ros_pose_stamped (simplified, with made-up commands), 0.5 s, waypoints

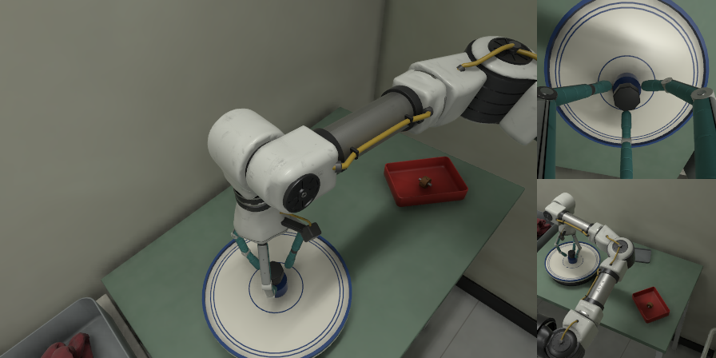R 584 118 107, -1 0 -100, 28 96 0, 48, tips 0 -31 199, 26 15 199, -26 15 200. Base. Camera 321 304 667, 55 -44 -71, -70 -70 -11
pose: {position: {x: 0.5844, y: 0.1178, z: 0.1073}, orientation: {x: -0.144, y: -0.990, z: -0.001, w: 0.003}}
gripper: {position: 0.0481}
thumb: {thumb_x: 0.0000, thumb_y: -0.0305, thumb_z: 0.1994}
index: {index_x: 0.0264, index_y: 0.0153, index_z: 0.1993}
middle: {middle_x: -0.0263, middle_y: 0.0150, middle_z: 0.1998}
base: {forward: 0.0000, left: 0.0000, turn_left: 0.000}

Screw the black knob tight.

pose: {position: {x: 0.5845, y: 0.1171, z: 0.1075}, orientation: {x: 0.433, y: -0.901, z: 0.000, w: 0.003}}
gripper: {position: 0.0482}
thumb: {thumb_x: 0.0000, thumb_y: -0.0310, thumb_z: 0.1992}
index: {index_x: 0.0256, index_y: 0.0148, index_z: 0.1992}
middle: {middle_x: -0.0265, middle_y: 0.0152, middle_z: 0.1998}
base: {forward: 0.0000, left: -0.0001, turn_left: 0.000}
